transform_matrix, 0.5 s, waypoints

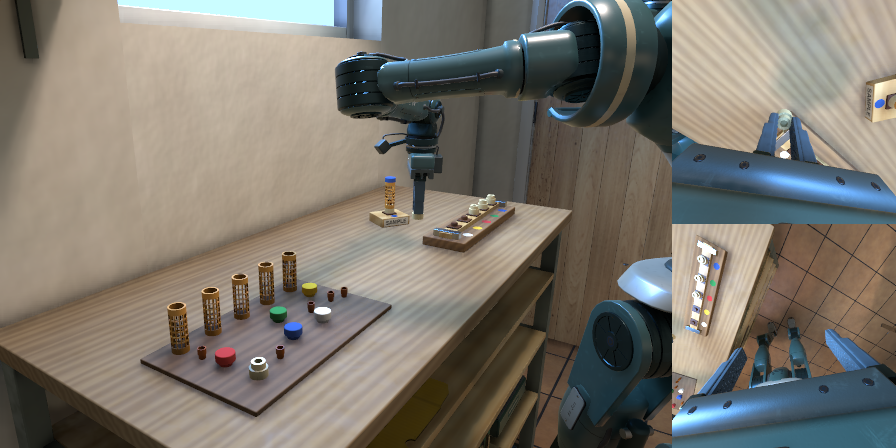R 399 -120 377, 0 0 -100, 0 -100 0, 110. L 388 365 96, 1 0 -100, 99 -16 1, 17. Base. Camera -690 648 392, 95 -9 -29, -10 -100 0
right matrix: 1.000 -0.002 0.001 0.399 -0.002 -1.000 0.000 -0.120 0.001 0.000 -1.000 0.377; gripper: 0.110
left matrix: 0.165 0.986 0.008 0.388 0.986 -0.165 0.002 0.365 0.003 0.008 -1.000 0.096; gripper: 0.017
base: 0.000 0.000 0.000

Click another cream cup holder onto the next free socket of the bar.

right matrix: 1.000 -0.002 0.001 0.399 -0.002 -1.000 0.001 -0.121 0.001 -0.001 -1.000 0.377
left matrix: 0.181 0.983 0.005 0.453 0.983 -0.181 -0.006 0.261 -0.005 0.006 -1.000 0.098; gripper: 0.015
